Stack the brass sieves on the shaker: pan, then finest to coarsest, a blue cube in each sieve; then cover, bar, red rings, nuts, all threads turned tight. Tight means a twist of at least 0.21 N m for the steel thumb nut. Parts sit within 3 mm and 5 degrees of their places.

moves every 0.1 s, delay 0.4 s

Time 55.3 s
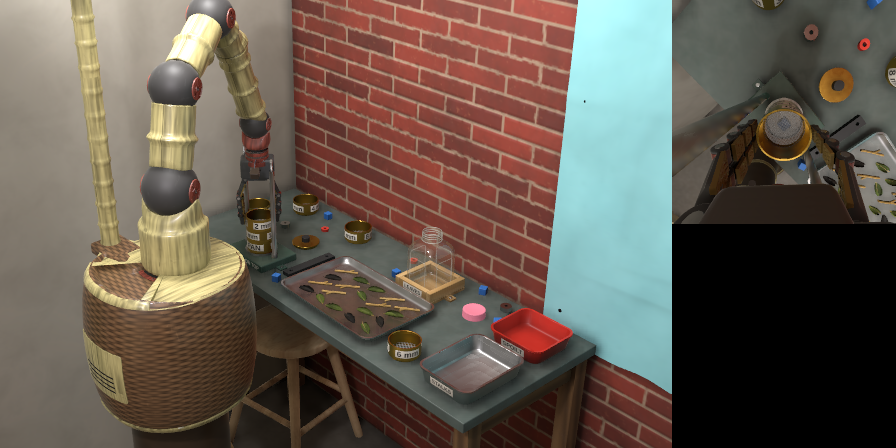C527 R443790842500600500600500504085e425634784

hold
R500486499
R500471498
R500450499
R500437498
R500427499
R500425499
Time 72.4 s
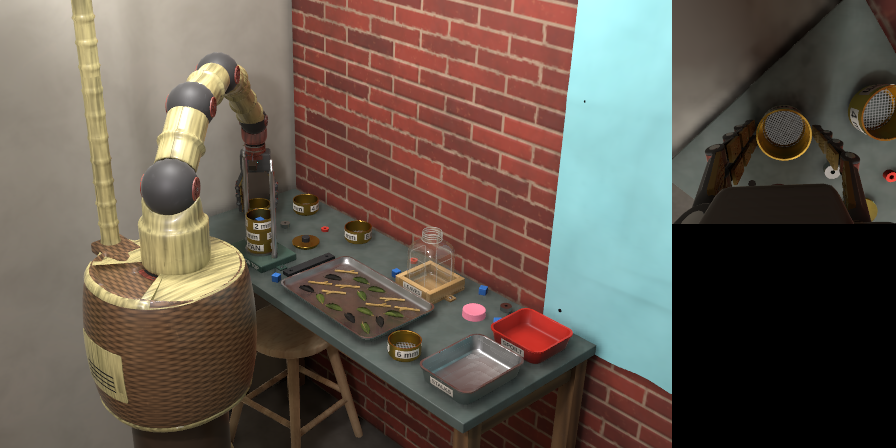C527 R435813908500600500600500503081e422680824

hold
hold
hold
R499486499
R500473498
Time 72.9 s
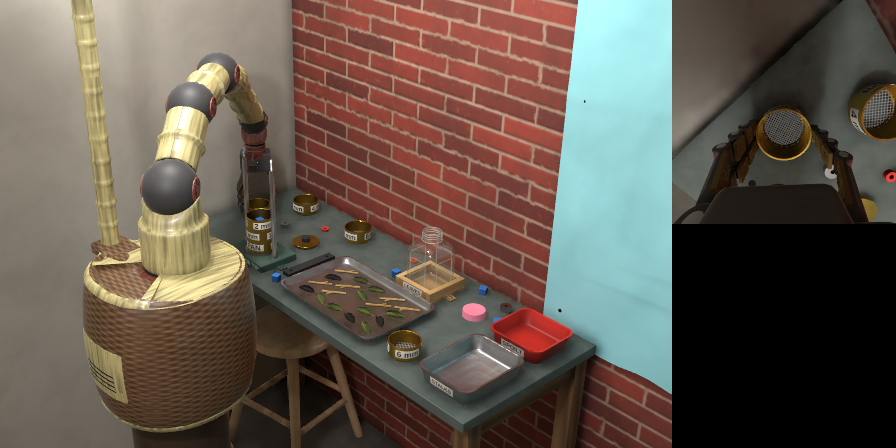C527 R435813908500600500600500503079e422680824

R503458495
R508453488
R515448480
R522446472
R528445465
R531445461
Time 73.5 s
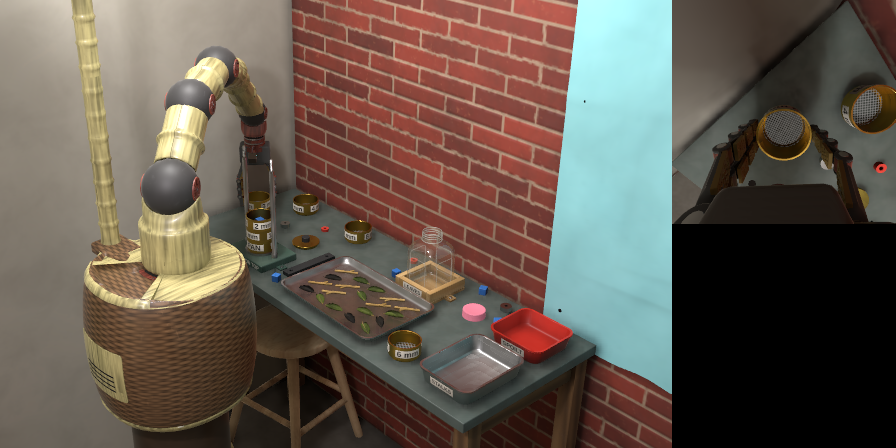C527 R436802907500600500600500504079e422670819

R531445459
R528444458
R523444456
R518443453
R509444450
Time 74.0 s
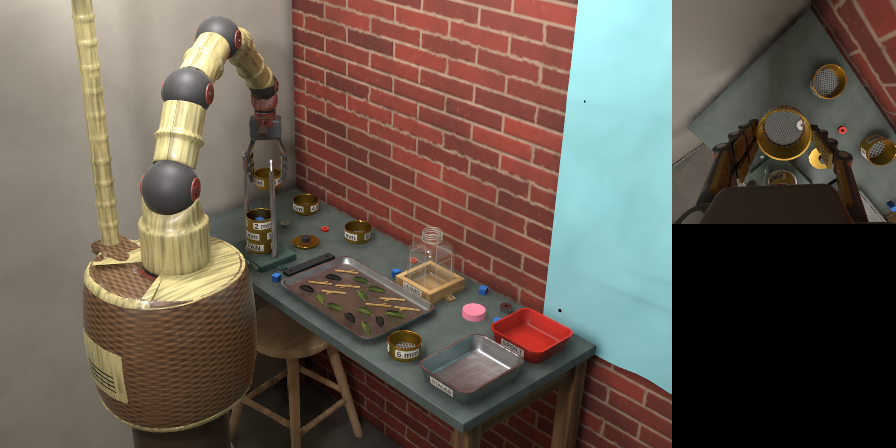C527 R448776892500600501600500504079e427647803

R499445448
R487449447
R477453448
R470460449499500500500
R470472451
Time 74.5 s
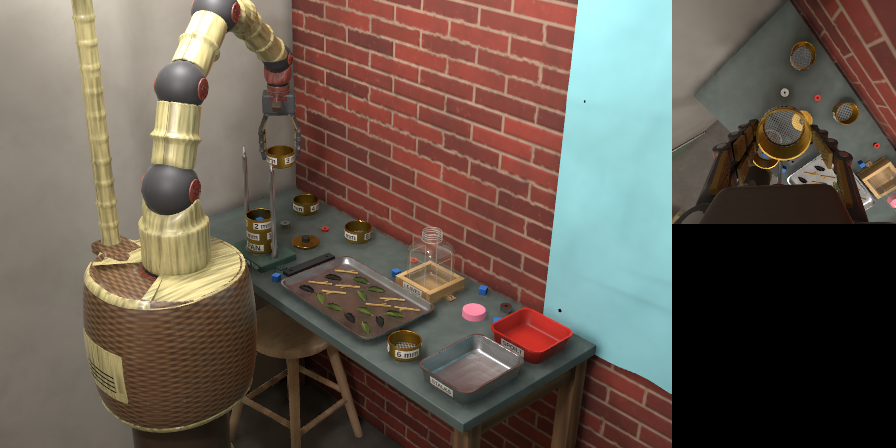C527 R457749870500600501600500504079e426625779

R478501464
R488529479
R496549493
R499552499
R499552498
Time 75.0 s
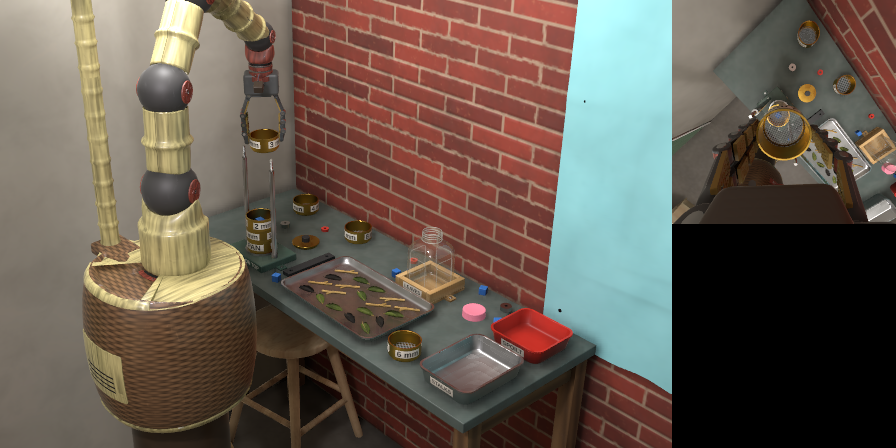C527 R445731845501600501600499503079e416613754

R499550496
R499550496e510518531
R500549498e511520532
R500541499e509519527
R500529500e506516519
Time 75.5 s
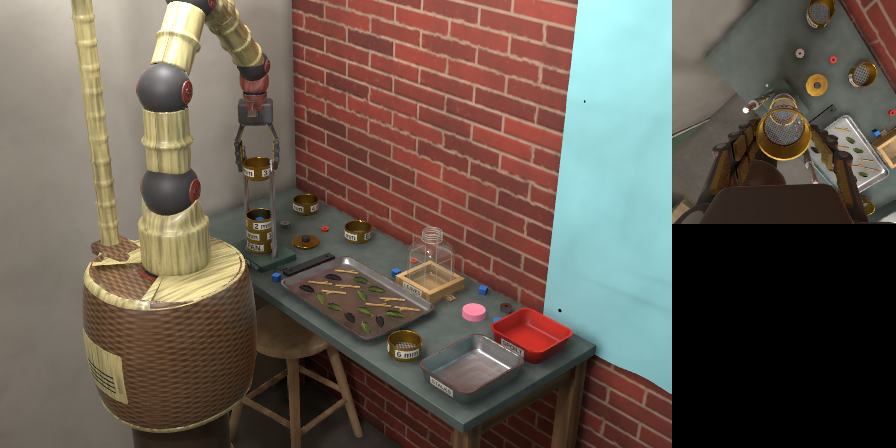C527 R443756842500600499600500503079e419620766

R500513499e504509511
Re502504506
hold
hold
hold
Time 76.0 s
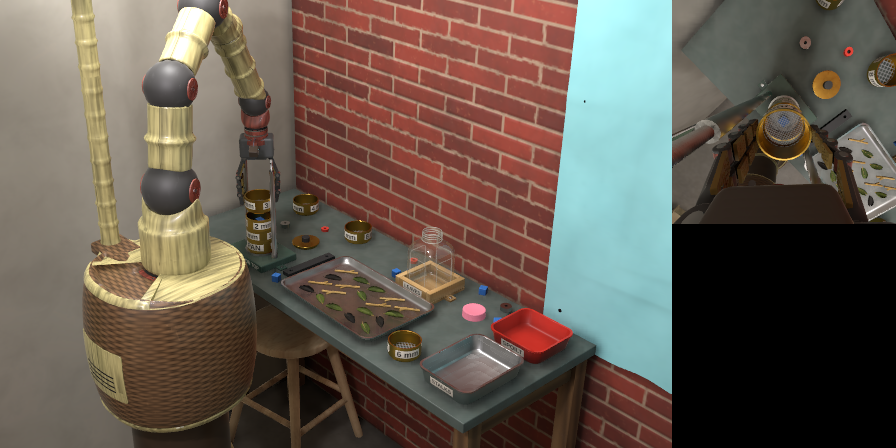C527 R443776842500600500600500503079e423627776

R500504499
R500509498
R500511497
R500508499
hold
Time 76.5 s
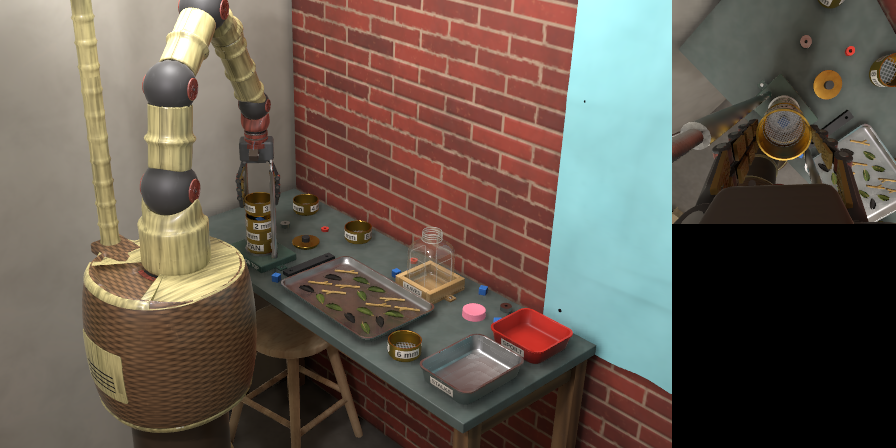C527 R443777842500600500600500503079e423627777

hold
hold
R500500498500500500513
hold
hold
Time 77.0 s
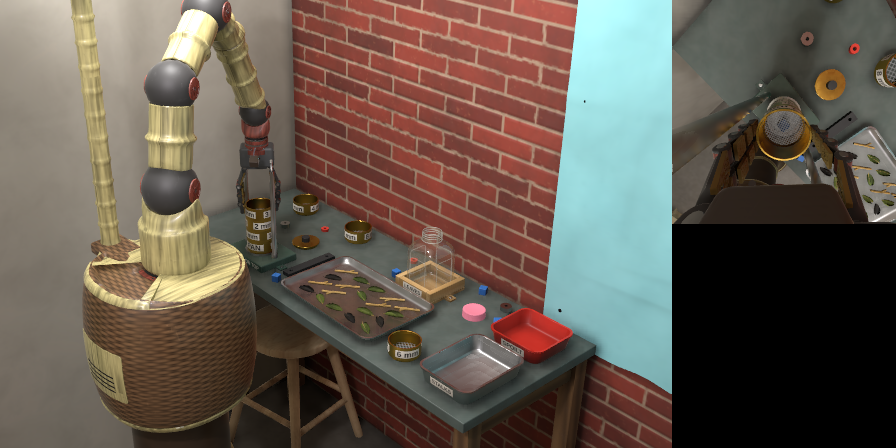C527 R443781842500600500600500503079e424629779

hold
hold
hold
hold
hold
R500486499
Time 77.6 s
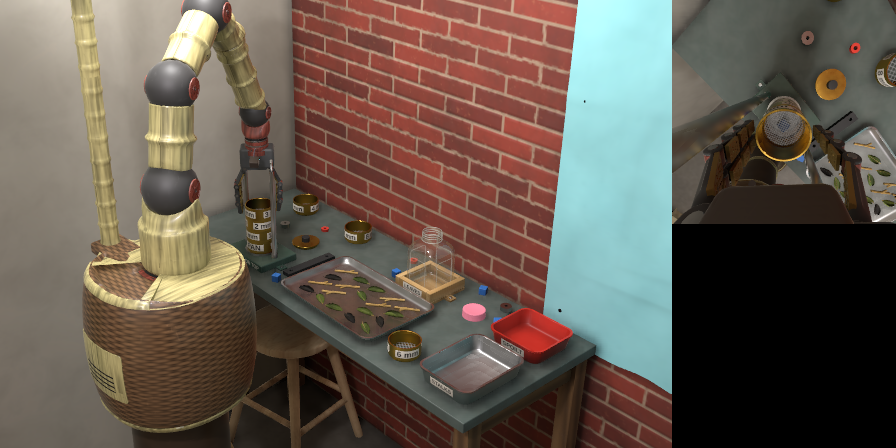C527 R443782842500600500600500503092e424630779

R500472499
R500451499
R500438498
R500428498
R500426498
R503426499500502500500
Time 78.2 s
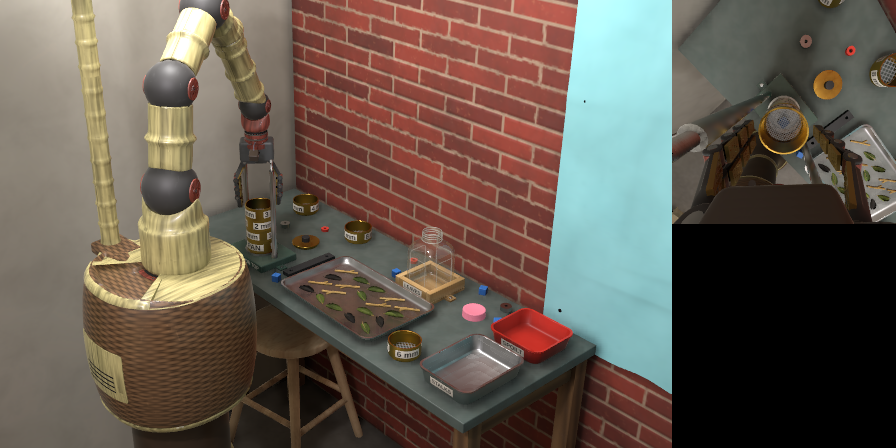C527 R443772842500600500600500503092e422625773

R509433497499505500460
R528466492499515500460
R547504487499524501460
R558534484499529501500
R558544485500529500460
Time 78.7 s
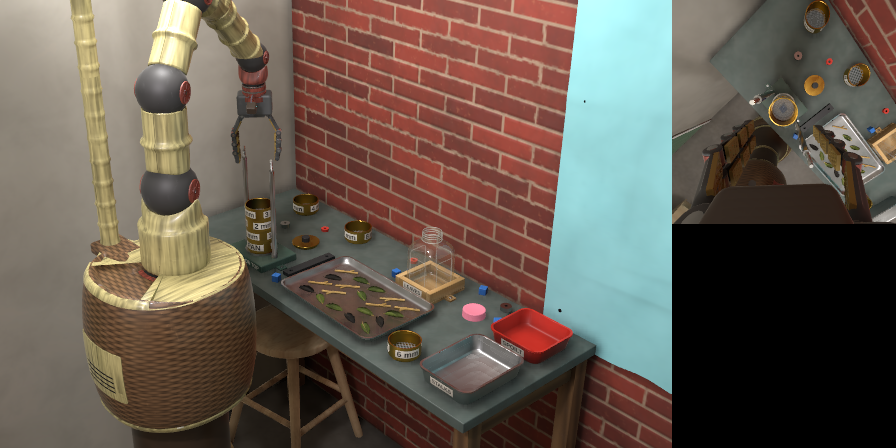C527 R444740842500600501600500502092e417614758

R555546484500529499460
R553545483500529498460
R554545483500529498467
R554546482500529499500
R556546482500528499500
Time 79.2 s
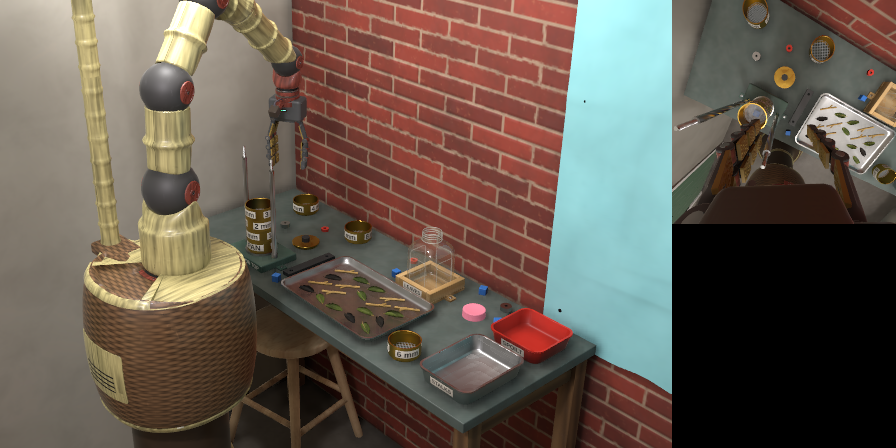C527 R470750835498600500590501456065e429618762

R556545481500528499500
R556544480501529498500
R555543479501529498500
R555541478500529498500
R556541477500528499500
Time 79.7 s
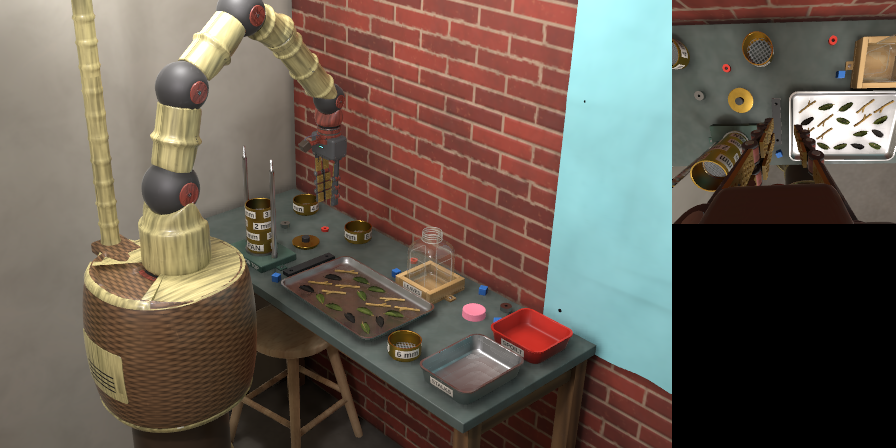C527 R497773828499600499558500419032e448631770

R554540477500527499500
R550537478500526499500
R539527483500520498500
R527518488500514498500
R512508494
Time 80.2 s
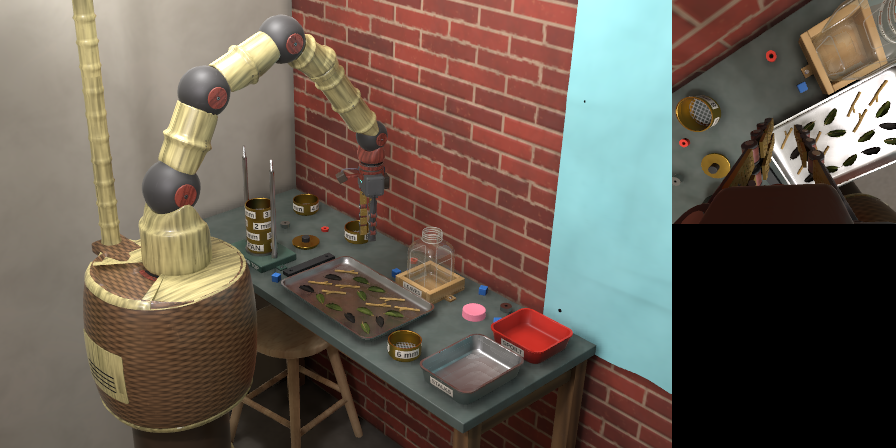C527 R525795817499600500513500401032e470648772

hold
R499498500
hold
hold
hold
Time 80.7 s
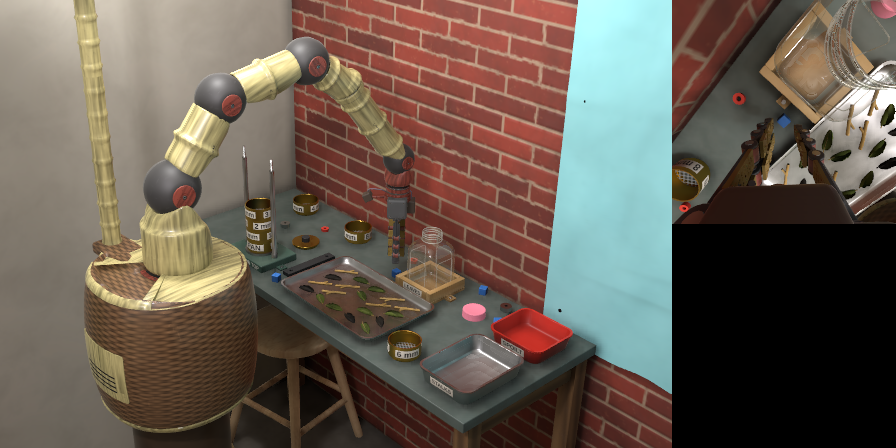C527 R537804812500600500492500400032e478656771

R500499499501495500500
R500499499501488500500
R500500499500479500500
R500500499500472500500
R501501499500467500500
R501501499500466500500
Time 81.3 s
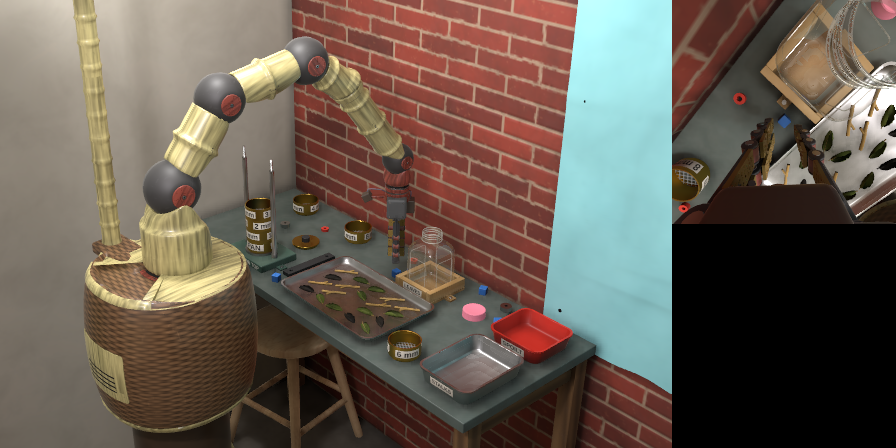C527 R537804812500600500496500400032e479656771

R500504499500471500500
R500507499500478500500
R500513499500488500500
R500517499500495500500
R499518499
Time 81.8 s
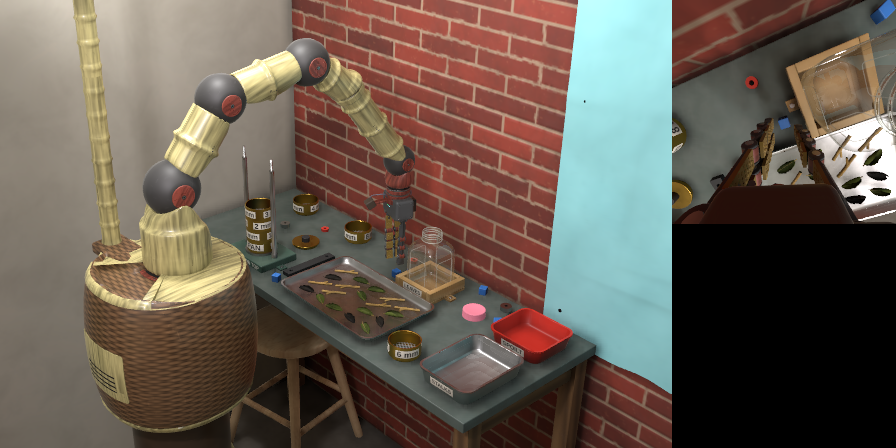C527 R538805812500600500546500411032e479658771

R499515499500500499478
R499509499
hold
hold
hold
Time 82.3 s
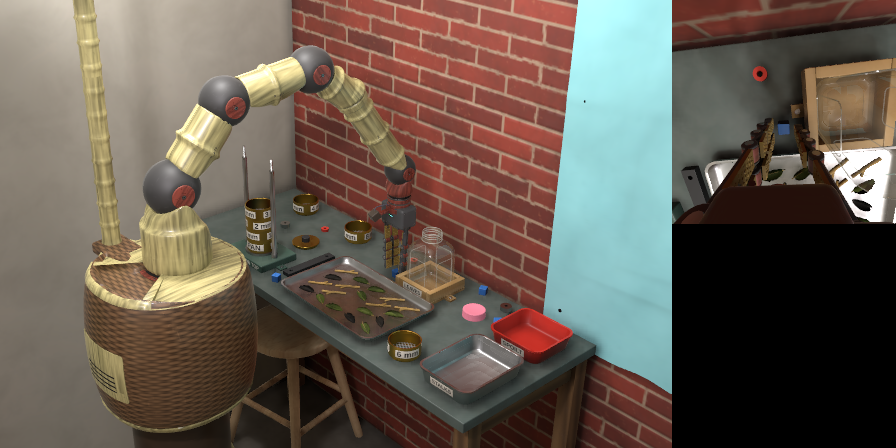C527 R538812812499600500559501419032e482662773

hold
hold
hold
hold
hold
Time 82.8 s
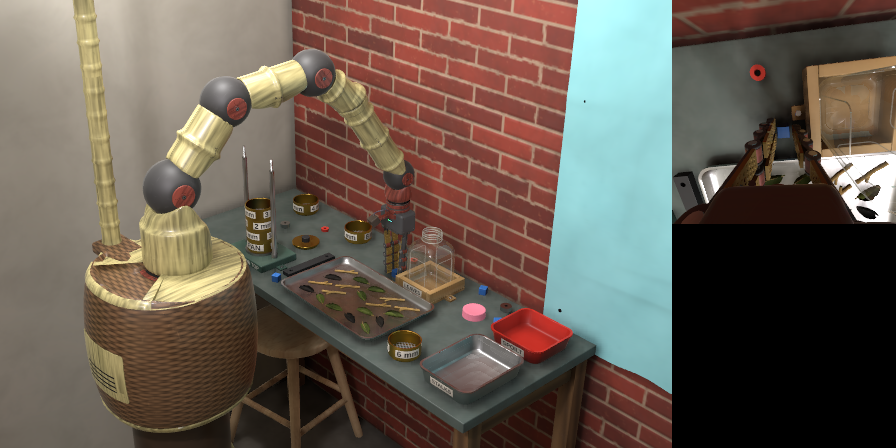C527 R538815812500600500559500419020e482664773

hold
hold
R499487500
R499475500
R494462502
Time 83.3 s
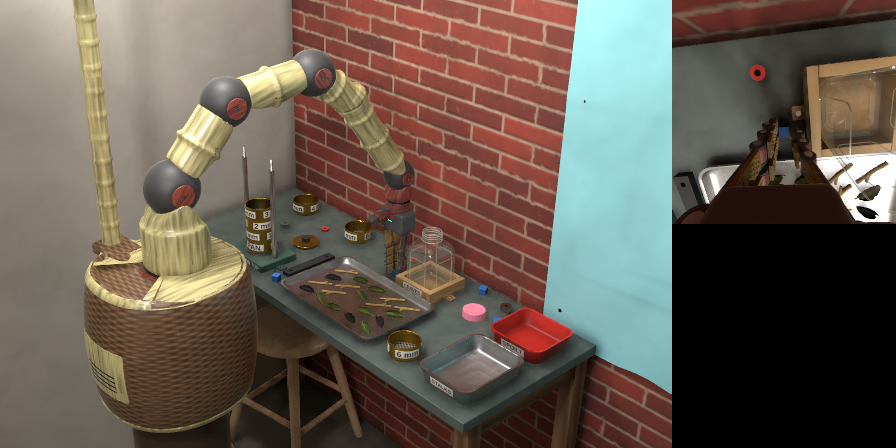C527 R538815812500600500559500419018e482664773

R486458504
R474455511500499500500
R463457517
R452459521500499501500
R448460523
R445461523500499501500
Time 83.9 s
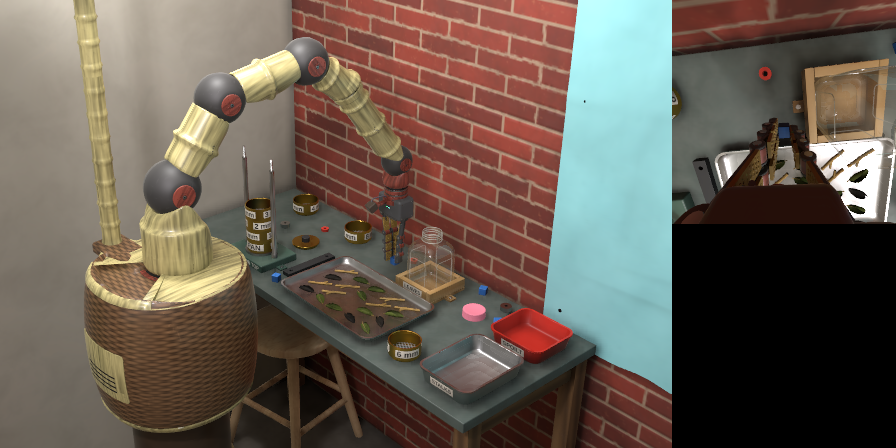C527 R535800814501600500559500419018e474651771

R445461522
R445459521500499501500
R446458519500499501500
R445457517
R446457515500499502500
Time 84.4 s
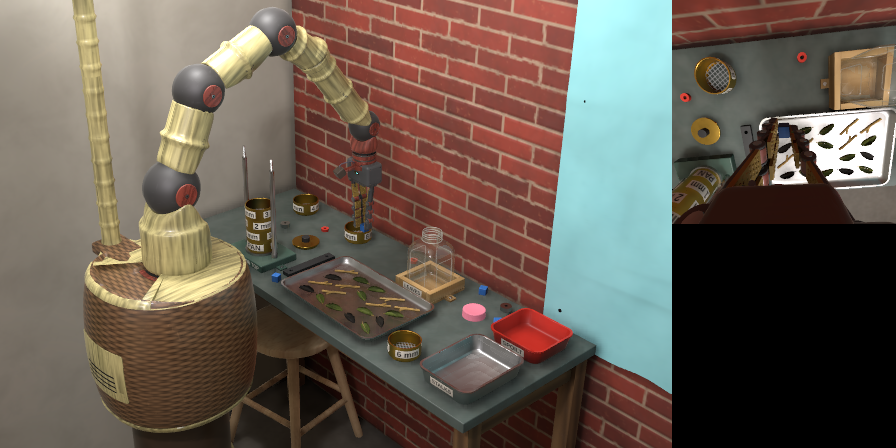C527 R510781824501600500560500420018e454635771

R446456514500498502500
R446456512
R446454512500499501500
R446454511500499501500
R446455510
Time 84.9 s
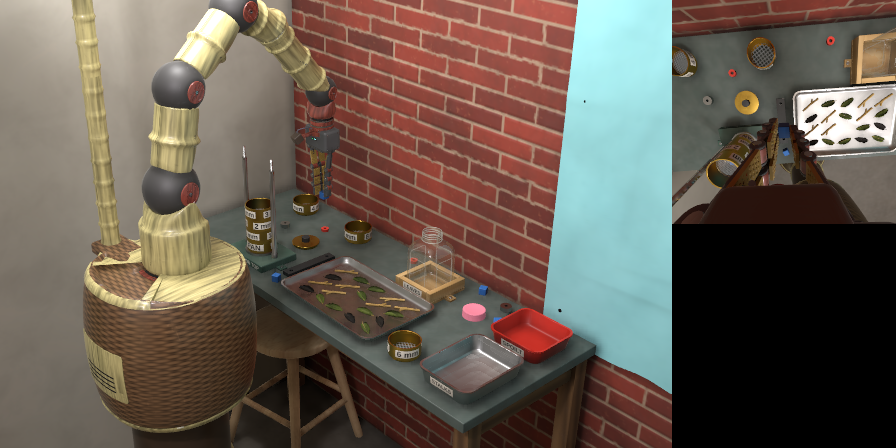C527 R483760833501600500562500421018e435622765

R447460509500499501500
R453478509
R462500507500499501500
R478526504
R492542501
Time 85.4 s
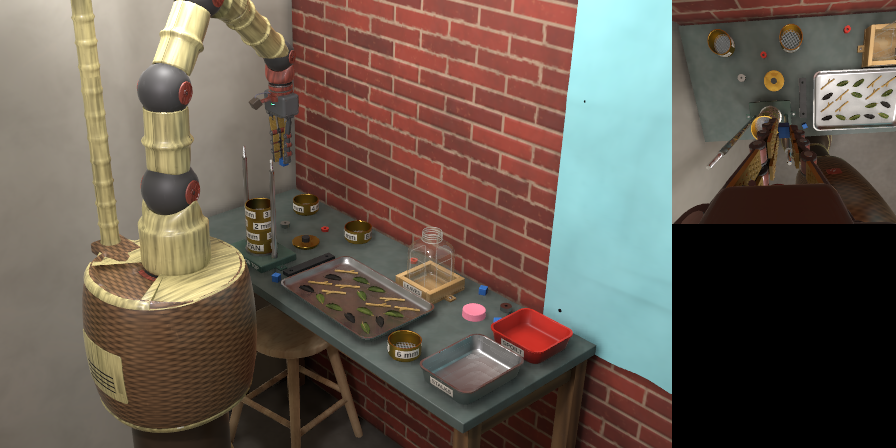C527 R459740839501600500563500422018e421614757

R499550499
R501551498
R500550498
R500548498
R499539498
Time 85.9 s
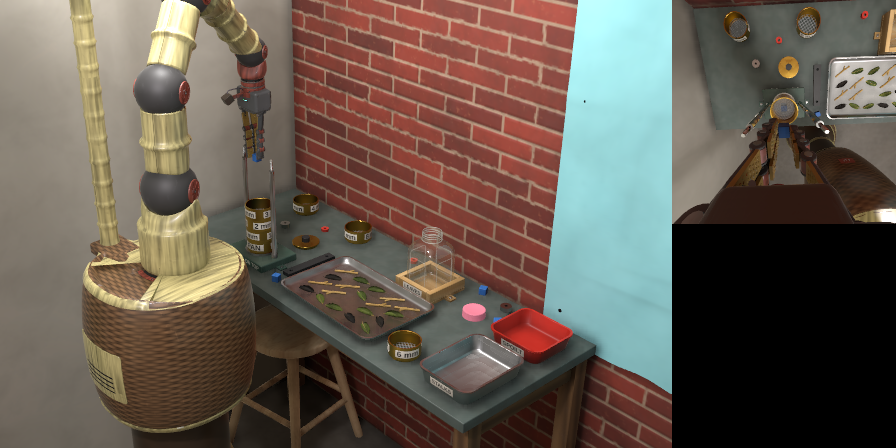C527 R443746842500600499564499423018e418616762

R500528499
R500513499
R500504498
hold
hold
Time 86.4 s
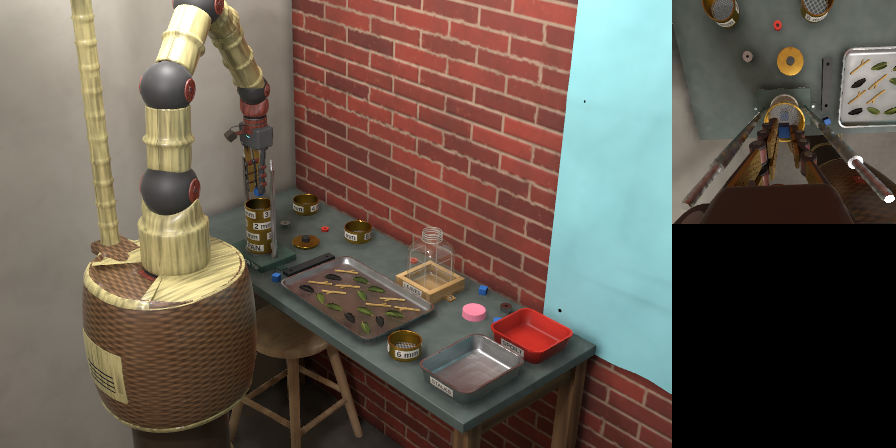C527 R443768842500600499564500423018e421623772

hold
R501504499
R501511499
R500515498
R500515499
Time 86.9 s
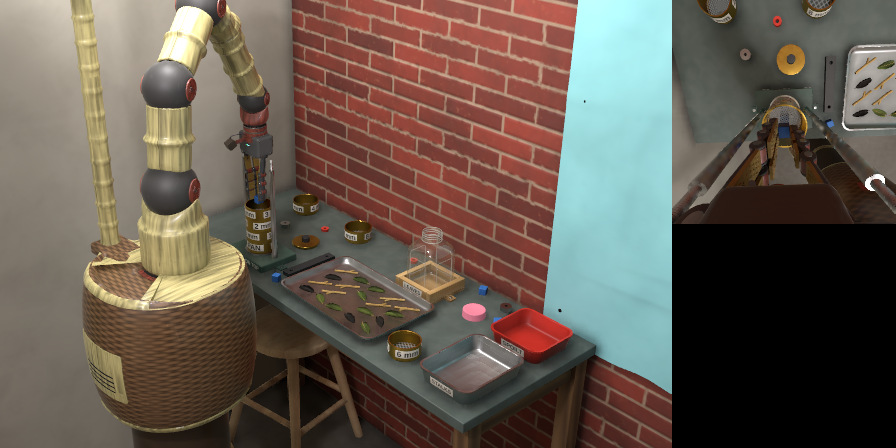C527 R443772842500600500564500423018e422625774

R500513498
R500511497
R500505498
hold
hold
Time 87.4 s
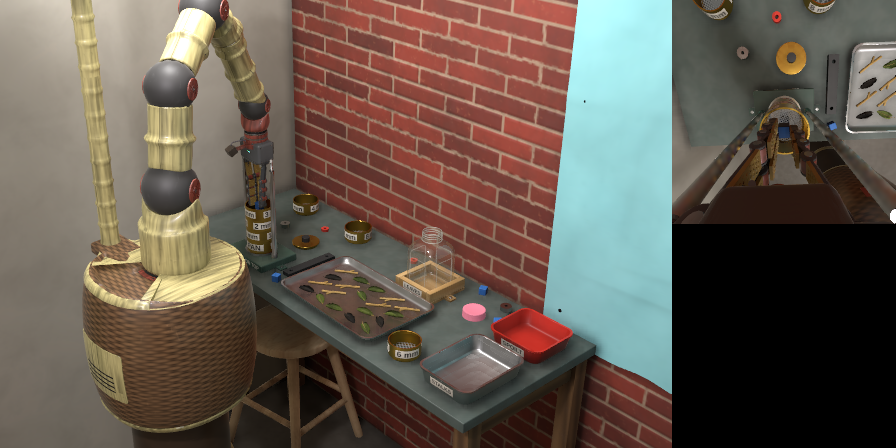C527 R443779842500600500564500423018e423629778

R500499499500500500510
R500499499500500500509
hold
hold
hold
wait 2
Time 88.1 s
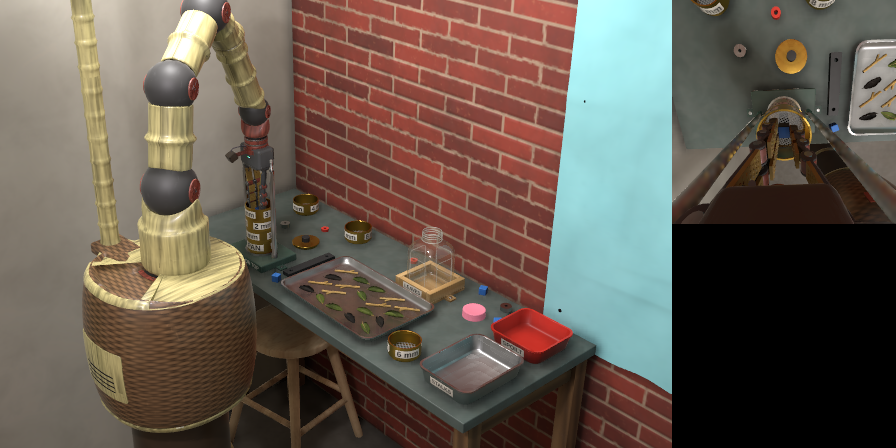C527 R443781842500600500564500423018e424630779

hold
hold
hold
R500486499
R500471498
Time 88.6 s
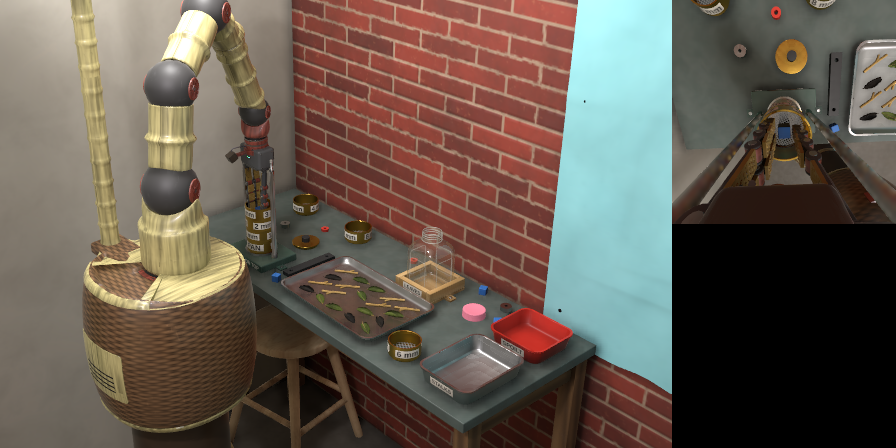C527 R443781842500600500564500423027e424630779

R500450499
R500438498
R500427500
R500426499
R501425502499499501500
R504431508499497501540
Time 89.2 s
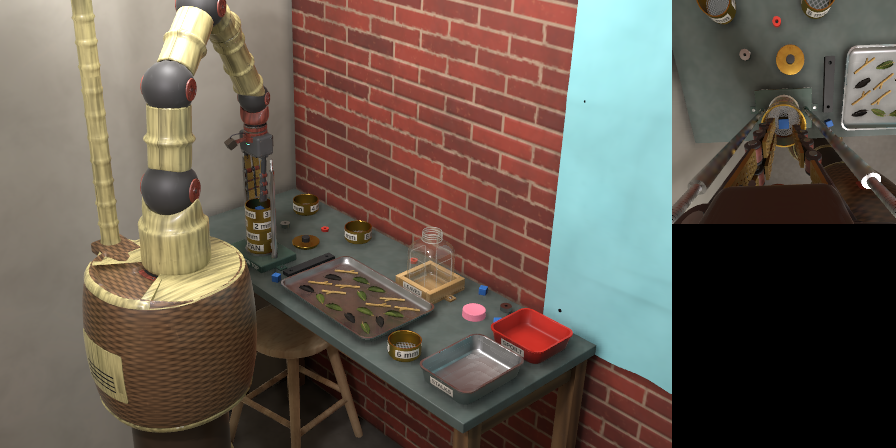C527 R443765842501600501564500423027e420622769

R511459527500490500540
R518493547499483500540
R523522559499480500540
R524533562499479500540
R523536558500479500540
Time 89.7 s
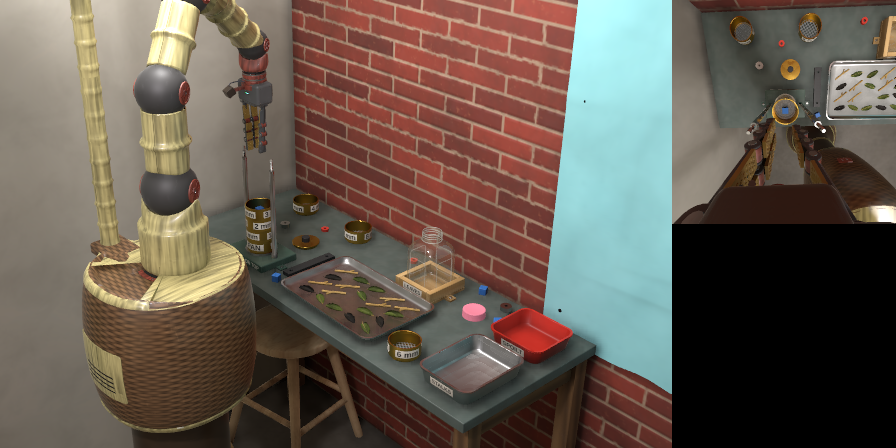C527 R445732846500600501568501427027e417613757

R522535556501479500540
R522535556502480499540
R522536558502480499538
R522538559502479500500
R523538558502479500500
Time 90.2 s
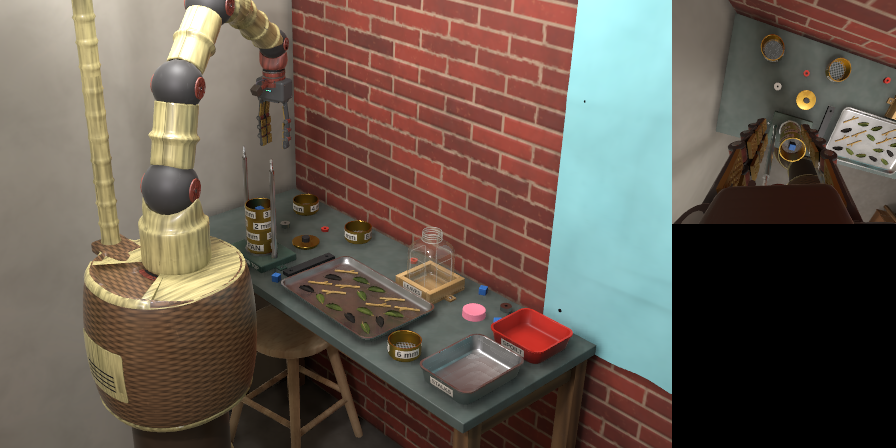C527 R456747876499600498589500455064e427630787

R521541552502481499500
R518544545502484499500
R513546534502488499500
R509546523502491500500
R506545514502494499500
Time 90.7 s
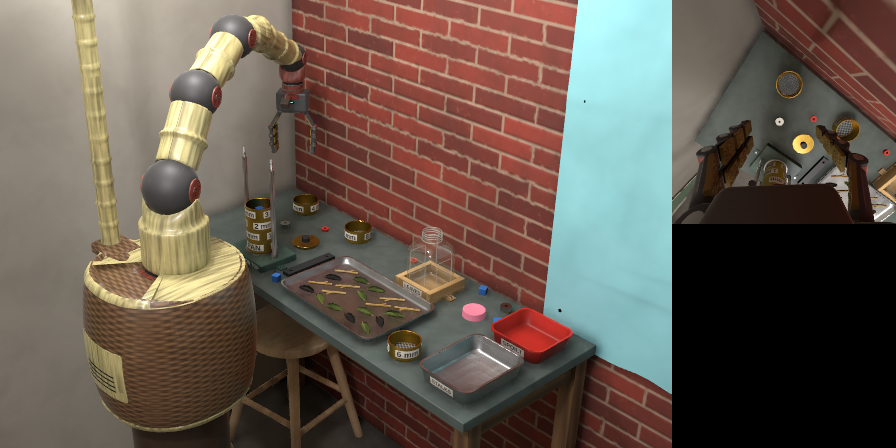C527 R467767905499600498599501488102e436659812

R504545508
R502539504501498499500
R500531500501499500500
R500517498
R500506497
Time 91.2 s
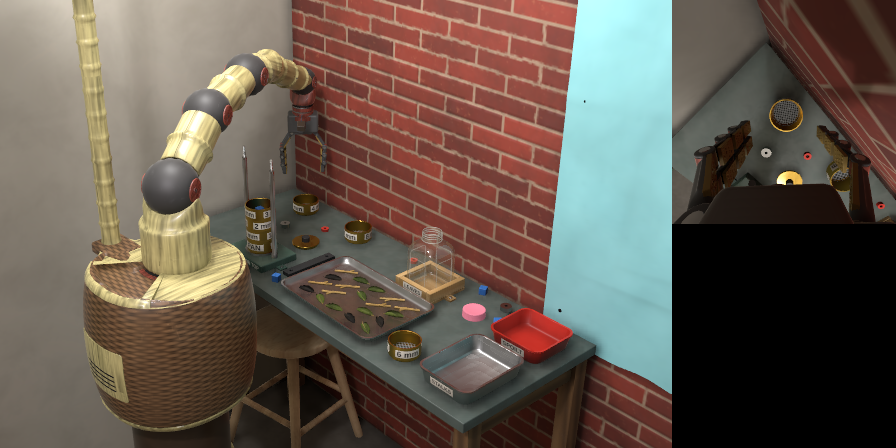C527 R471790917500600499600500503102e440684823

hold
hold
hold
hold
hold
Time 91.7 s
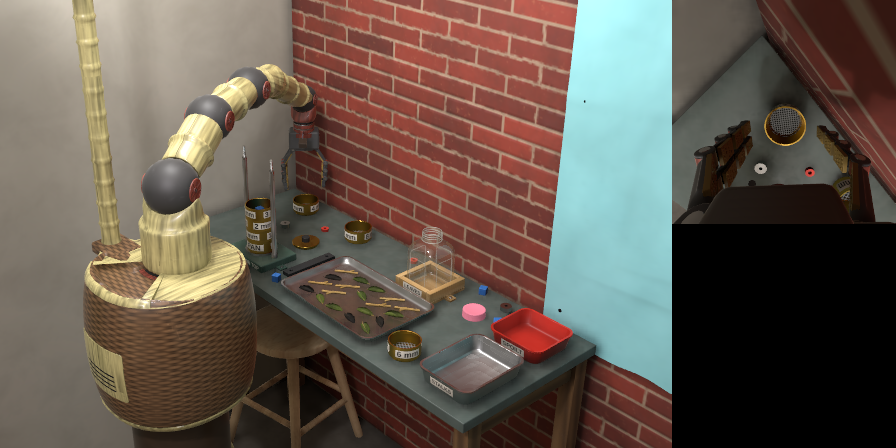C527 R472799918500600500600500504102e441690824

R499497498
hold
hold
hold
R501505496
R501513494
